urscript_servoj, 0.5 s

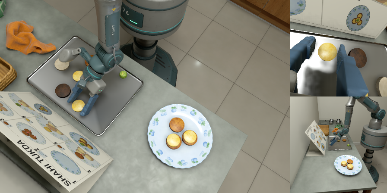R joints -19 54 121 -144 40 -12, 603 101 845, 68 -17 -71, -15 -98 9, 57. Torso joints 262. Camera 761 487 1745, -36 -19 -91, -63 77 8
servoj([-0.3381, 0.9463, 2.1049, -2.5086, 0.7049, -0.2019])
rq_move(92)
set_torso([0.262])

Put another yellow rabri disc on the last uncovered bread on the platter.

rq_move(140)
